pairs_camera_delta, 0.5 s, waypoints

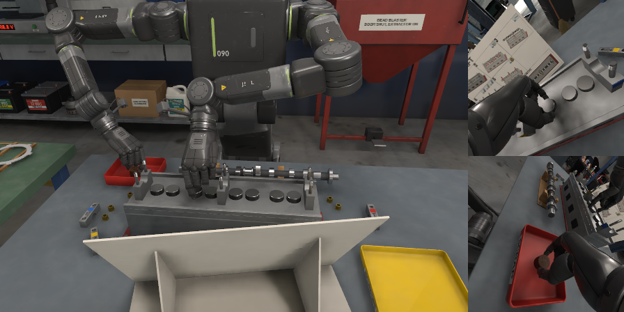R -309 36 1046, 2 87 50, 89 21 -40, 17, tips 14 24 124, 15 68 125, 6 45 63, -10 43 56, -22 42 51. L -91 77 800, 2 87 50, 12 -50 86, 17, tips 14 -24 124, 15 -68 126, 6 -45 62, -10 -43 56, -22 -42 51. Base. Camera 582, -2 -86 -50

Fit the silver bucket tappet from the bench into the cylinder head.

R: position x=+5 y=-24 z=-19 rotation rx=+0.5 ry=+1.7 rz=+1.7 grip=+10 thumb thumb_x=+0 thumb_y=-7 thumb_z=+0 index index_x=+0 index_y=+7 index_z=+0 middle middle_x=+0 middle_y=+0 middle_z=+4 ring ring_x=+0 ring_y=+0 ring_z=+2 little little_x=+0 little_y=-1 little_z=+1 | L: position x=+10 y=-38 z=-16 rotation rx=+1.3 ry=+0.1 rz=-0.2 grip=+9 thumb thumb_x=+0 thumb_y=+6 thumb_z=+0 index index_x=+0 index_y=-8 index_z=+0 middle middle_x=+0 middle_y=+1 middle_z=+4 ring ring_x=+0 ring_y=+1 ring_z=+2 little little_x=+0 little_y=+2 little_z=+2 | base forward=+0 left=+0 turn_left=+0.0
